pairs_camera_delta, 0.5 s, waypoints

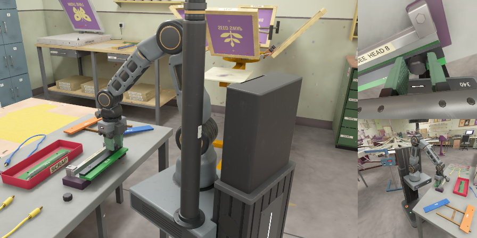R -244 96 1139, 0 93 38, 60 -30 74, 33. Base. Camera 586, 1 -93 -37

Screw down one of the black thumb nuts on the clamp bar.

position x=+0 y=-1 z=+0 rotation rx=+0.0 ry=+0.1 rz=+0.0 grip=-13 | base forward=+0 left=+0 turn_left=+0.0
